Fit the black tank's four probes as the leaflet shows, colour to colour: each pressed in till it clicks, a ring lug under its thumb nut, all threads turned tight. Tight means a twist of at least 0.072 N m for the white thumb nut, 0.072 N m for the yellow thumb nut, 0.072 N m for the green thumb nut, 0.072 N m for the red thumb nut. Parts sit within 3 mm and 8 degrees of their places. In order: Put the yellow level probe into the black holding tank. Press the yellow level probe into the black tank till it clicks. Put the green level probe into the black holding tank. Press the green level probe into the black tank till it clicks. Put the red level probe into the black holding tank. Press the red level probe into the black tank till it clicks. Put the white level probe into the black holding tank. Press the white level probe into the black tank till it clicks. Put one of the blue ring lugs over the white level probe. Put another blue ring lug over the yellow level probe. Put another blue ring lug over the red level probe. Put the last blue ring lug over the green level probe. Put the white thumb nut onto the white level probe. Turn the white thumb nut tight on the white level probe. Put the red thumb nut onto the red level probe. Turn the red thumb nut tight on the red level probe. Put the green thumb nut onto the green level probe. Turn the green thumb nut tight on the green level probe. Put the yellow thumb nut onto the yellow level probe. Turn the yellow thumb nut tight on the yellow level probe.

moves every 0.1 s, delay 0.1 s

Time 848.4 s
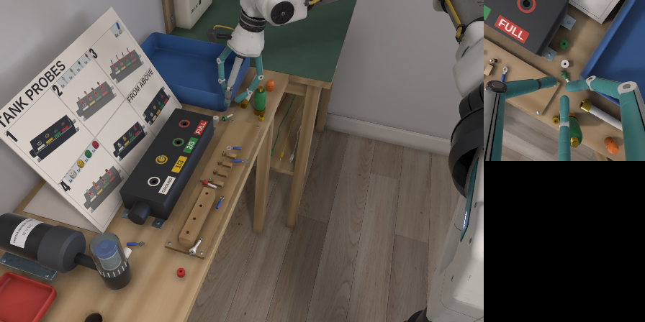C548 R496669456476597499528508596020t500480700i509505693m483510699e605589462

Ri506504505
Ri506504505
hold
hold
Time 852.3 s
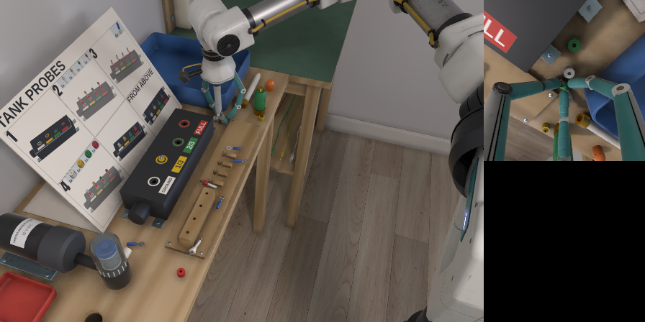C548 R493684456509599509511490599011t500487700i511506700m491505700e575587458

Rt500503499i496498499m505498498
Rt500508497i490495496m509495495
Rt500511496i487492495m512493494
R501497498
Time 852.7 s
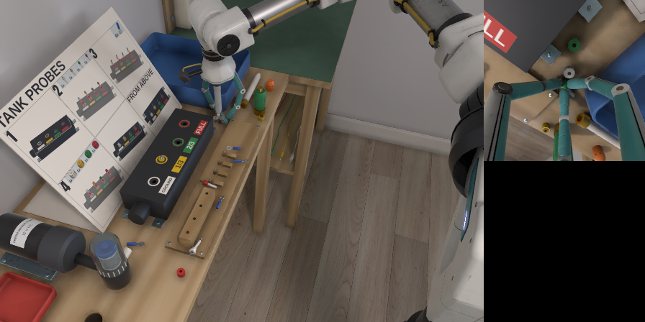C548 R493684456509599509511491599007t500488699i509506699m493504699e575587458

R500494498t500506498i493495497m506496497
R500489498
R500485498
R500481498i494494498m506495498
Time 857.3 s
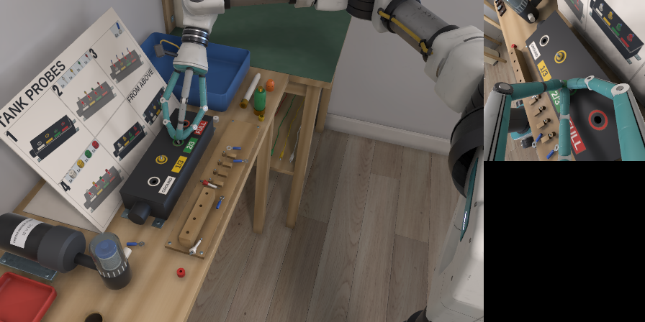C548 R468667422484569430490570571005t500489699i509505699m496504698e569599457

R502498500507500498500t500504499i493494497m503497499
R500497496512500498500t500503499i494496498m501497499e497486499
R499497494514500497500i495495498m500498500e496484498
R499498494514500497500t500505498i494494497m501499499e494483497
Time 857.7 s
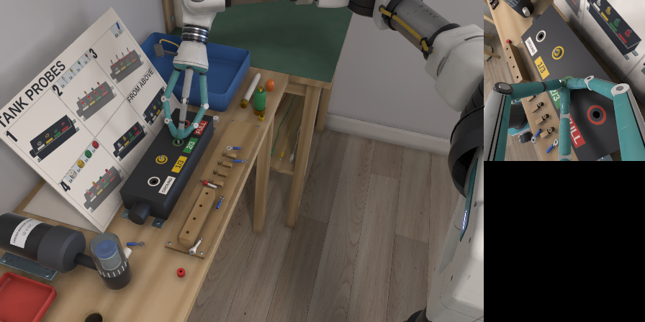C548 R469668422486576437491562578004t500489699i509505699m497502698e569596457

R499498495511500498500t500506498i494493497m502499499e495490498
Ri493493497m503499499e495493498
hold
Rm503499499
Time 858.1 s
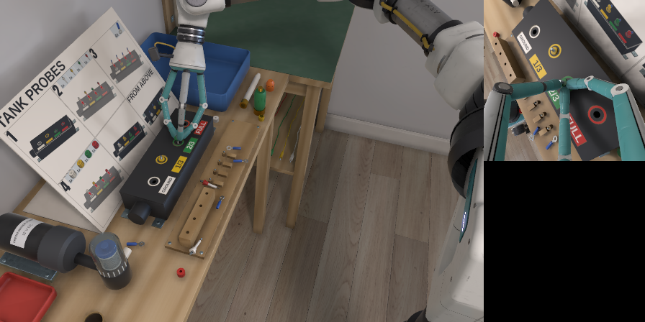C548 R468668422487582445492555583004t500489699i509505699m497503698e568592456

hold
Ri493492497
Rt500504498i495494497m502499499
Rt500502500i498498499m501500500
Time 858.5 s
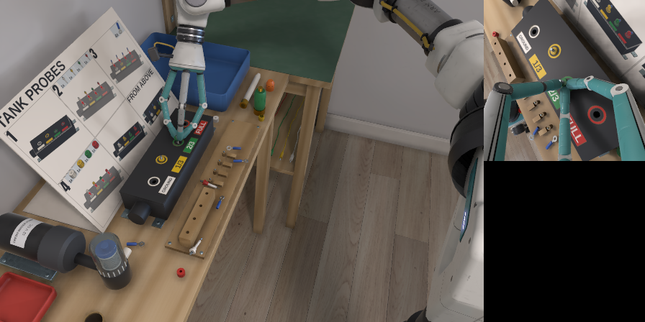C548 R468668422487582445492555583003t500489699i509505699m497503698e568592456

Rt500499500i500501500m499500500
Rt500499500i501501500m498501500
Rt500498500i502501500m498501500
Rt500498500i503501500m497502500
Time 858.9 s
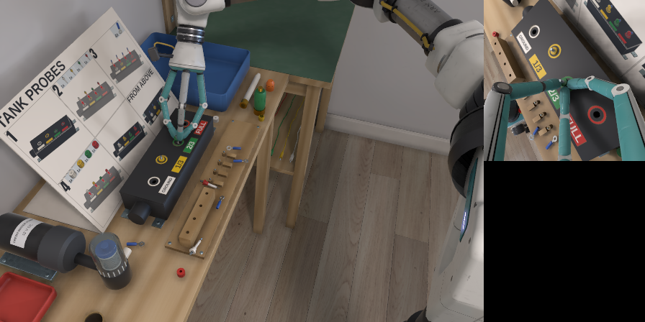C548 R468668422487582445492555583007t500487699i510506699m496503698e568592456

Rt500494500i505502500m493504501
Rt500495500m491505501
Ri503502500m492504501
Rm495502501
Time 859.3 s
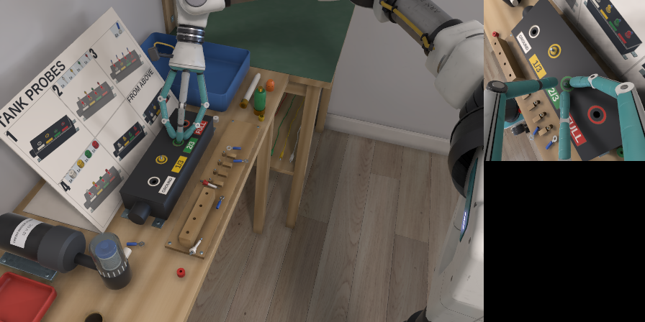C548 R468668422487582445492555583021t500482699i515508699m487508699e568592456

R500498498501500500500i501501500
R500498496505500499500
R499497494510500498500m498501500
R497497492517500496500
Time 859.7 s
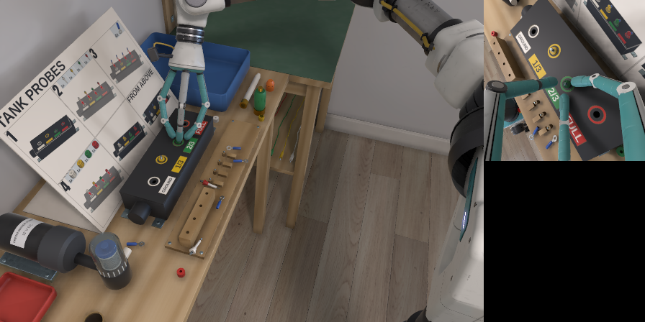C548 R468668421488585448493551585023t500482699i516509699m486508699e568591456

R496496490522500495500
R496497490526500494500
R497497490527500494500
R498498491527500494500
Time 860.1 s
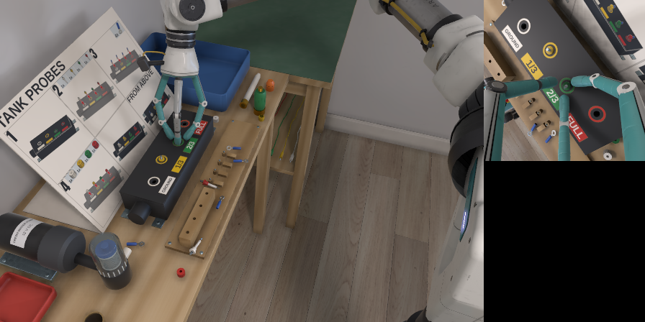C548 R467668420494596471495528596024t500482699i516509699m484509699e562583452

R498499492525500495500
R499499493521500496500e477481483
R499499495516500497500
R500499496
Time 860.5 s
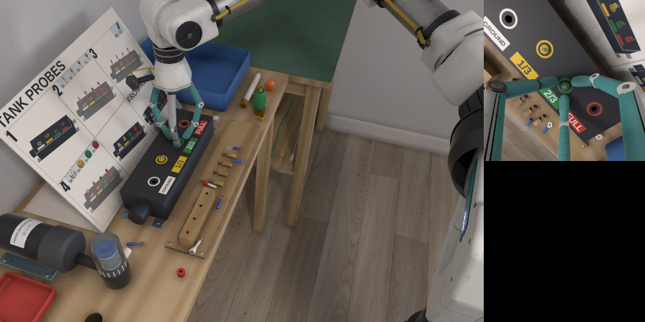C548 R467669420499600496496504600024t500482699i516509699m484509699e555577447

R501499498505500499500
hold
hold
hold
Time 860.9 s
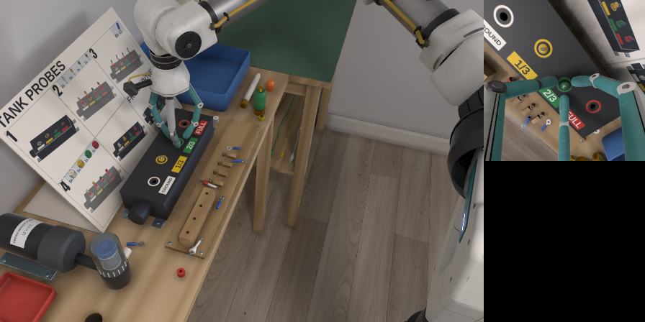C548 R467669420500600500496500600024t500482699i516509699m484509699e553576446

Rt500501500i498499500m502499500
Rt500503500i496498500m504498500
hold
Rt500503500i496497500m503498500
Rt500503500i496497500m503498500
Rt500503500i496497500m503498500
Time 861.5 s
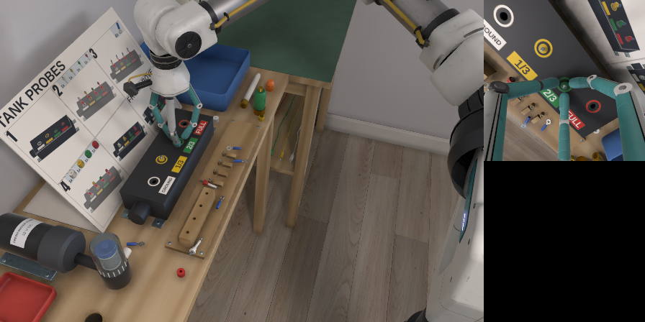C548 R467669420500600500496500600015t500485699i511507699m488507699e553576446

Rt500503500i496498500m503498500
Rt500503500i496498500m503498500
Rt500503500i496498500m503498500
Rt500503501i496498500m504498501
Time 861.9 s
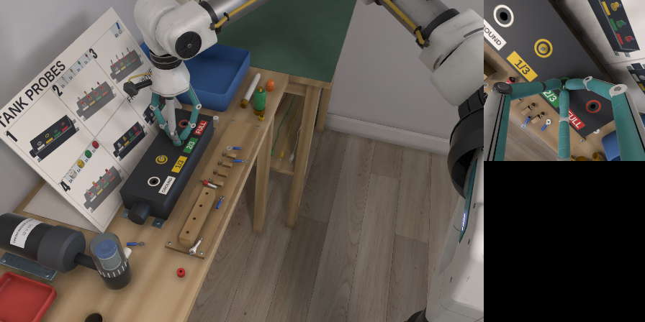C548 R467669420500600500496500600006t500489699i507504700m492504699e553576446

Rt500503501i500500499
Rt500504500i500500499m504498500
Rt500505500m500500499
R500500498t500503499i496498499m505497498
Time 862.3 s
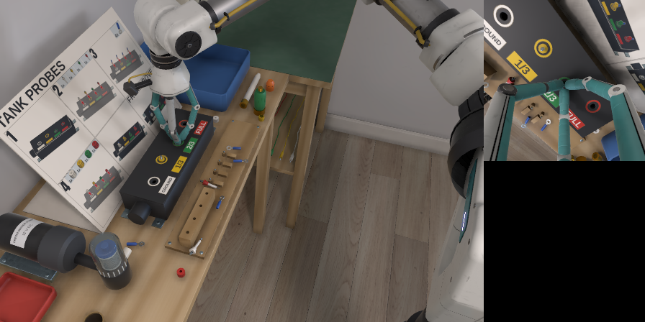C548 R467668420500600500496500600002t500493700i507504699m494504700e553575446

Rt500507497i489494496m511493495
R500500499t500511494i482490492m518489492
Rt500511496i483491493m517491493
Rt500507497i486493494m514492494
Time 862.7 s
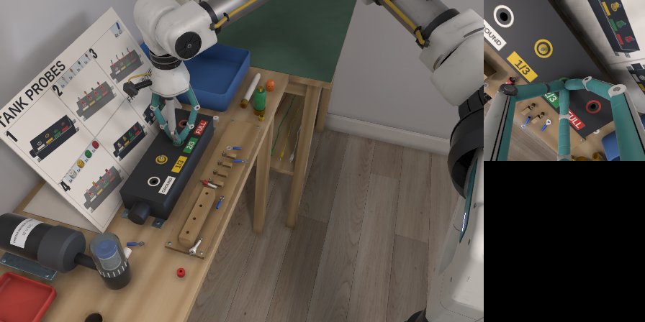C548 R467669420500600500496500600000t500495698i507504699m494503700e553576446

Rt500508497i484492493m516492493
Rt500510496i482491492m518491492
Rt500511495i481490491m520490491
R500501498t500511496i480490491
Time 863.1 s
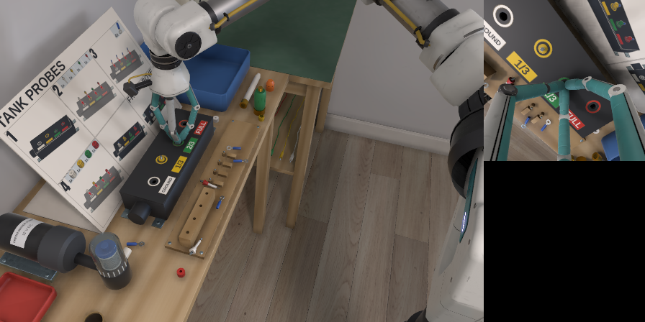C548 R467669420500600500496500600000t500495698i507504699m494503700e553576446

R500503498
R500505498i481491491m519491491
R500507499t500512496i482490492m519489492
R500508499
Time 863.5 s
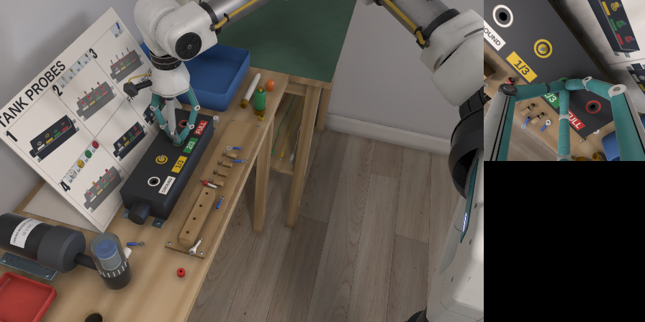C548 R467669420500600500496500600000t500495699i506503699m494503699e553576446

hold
R500506498
R500503498
R500499498
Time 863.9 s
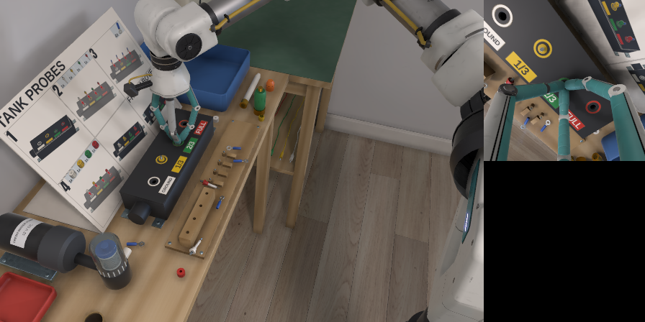C548 R467669420500600501496499600000t500495699i506503699m494503699e553576446

R501496499
R501495499
hold
Rt500508497i486493494m513492494
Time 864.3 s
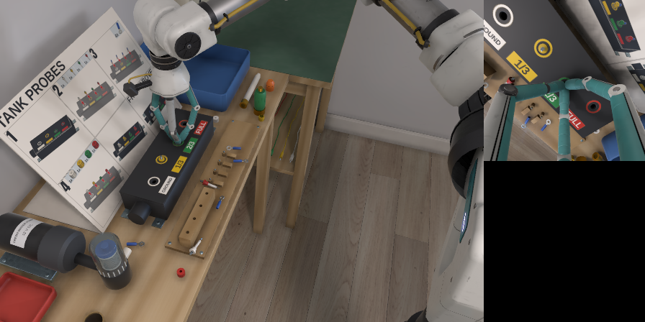C548 R467669420501600500496500600000t500494699i507503700m495503700e553576446

Rt500510496i484492493m515491493
R500496498t500511495i483491492m516490492
Rt500513495i482490492m518489491
R500496498t500510496i487493494m514492493
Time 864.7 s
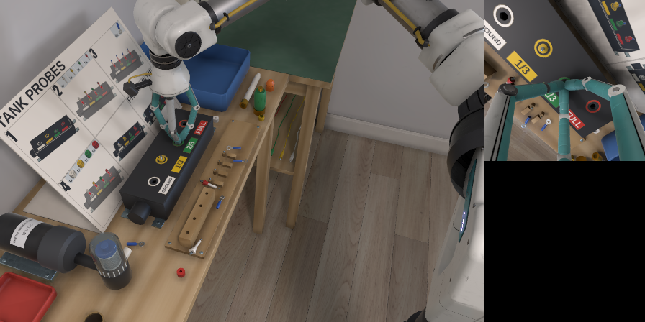C548 R467668420500600500496500600000t500495698i506503699m495502700e553576446

R500493499t500503499i496497498m505498498
R501491499t500495501i504502501m498504501
R501485499t500490502i509504502m493507501
R501479499t500486502i512506501m490508500
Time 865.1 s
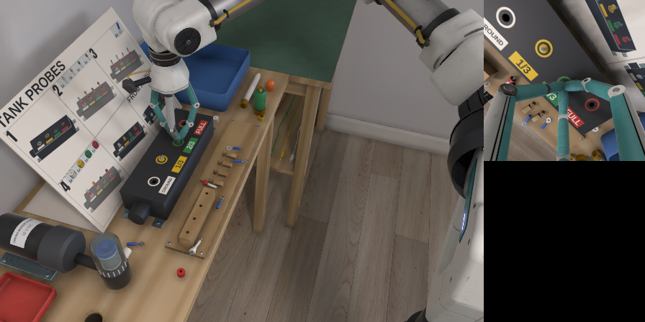C548 R467666420500600500496500600003t500492698i507504699m492504700e554575446

R501482498
hold
hold
hold
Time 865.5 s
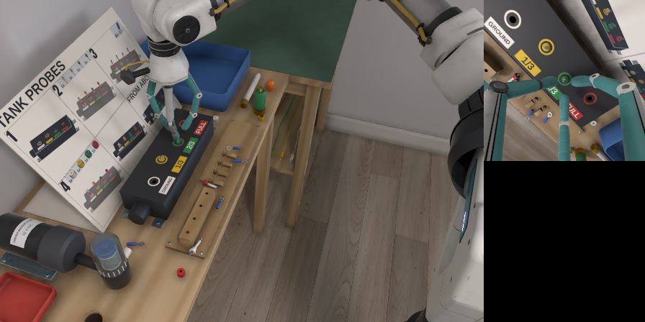C548 R467662420500600500496500600024t500482700i516510700m484509700e554573446

hold
R504500491498498496500i499499500m501500500
R508501483496495492500e487499492
R513503472494492487500e480502488
R516503465492489483500
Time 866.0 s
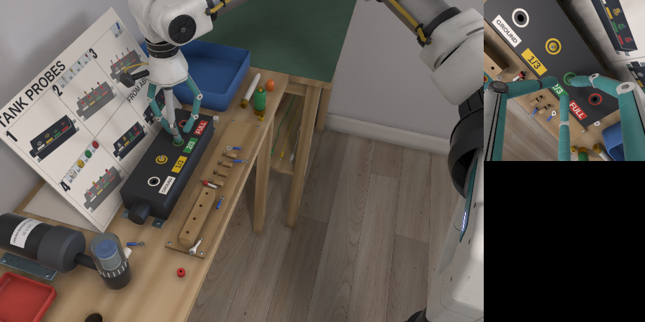C548 R469662416507600497492504600023t500482700i515509700m485509700e551573444

R518505462491488482500
R517506463490489482500
R514510471492491486500
R510514479494494490500
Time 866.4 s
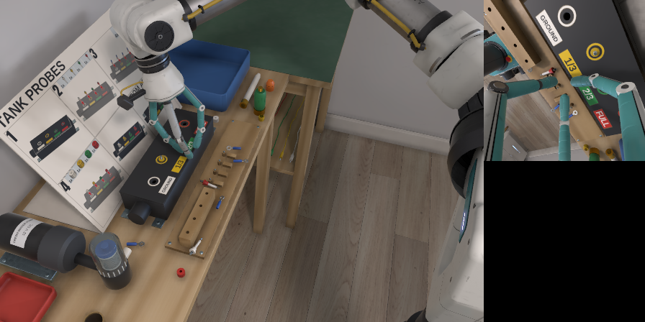C548 R476664404527596489482516597023t500482700i515509700m485509700e543576439

R506512489
hold
hold
R501499498
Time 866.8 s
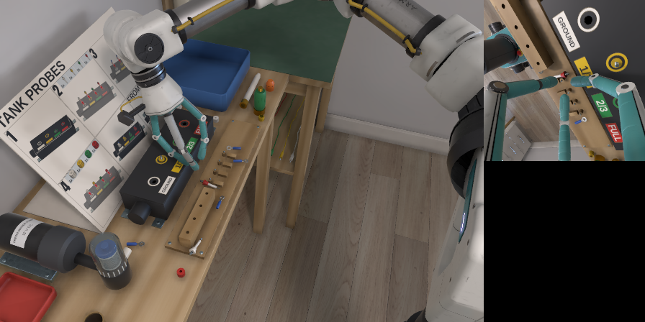C548 R478667401532594487480520596023t500482700i515509700m485509700e541579438

hold
hold
Rt500498500i479488492m498501500
hold
Ri480488491
